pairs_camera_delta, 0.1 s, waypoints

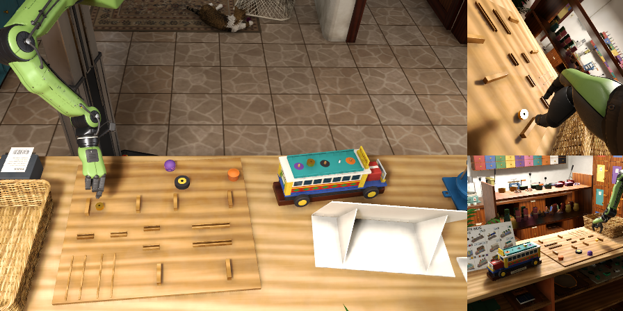R -426 104 1360, -22 81 55, 44 58 -68, 24, tips 15 19 125, 15 74 125, 6 44 75, -10 40 66. Base. Camera 1172, 4 -70 -72

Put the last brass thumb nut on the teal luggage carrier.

position x=-1 y=+13 z=+7 rotation rx=+4.3 ry=+0.7 rz=-2.0 grip=+1 thumb thumb_x=+0 thumb_y=+0 thumb_z=+0 index index_x=+0 index_y=+0 index_z=+0 middle middle_x=+1 middle_y=+0 middle_z=+0 ring ring_x=+0 ring_y=+0 ring_z=+1 | base forward=+0 left=+0 turn_left=+0.0
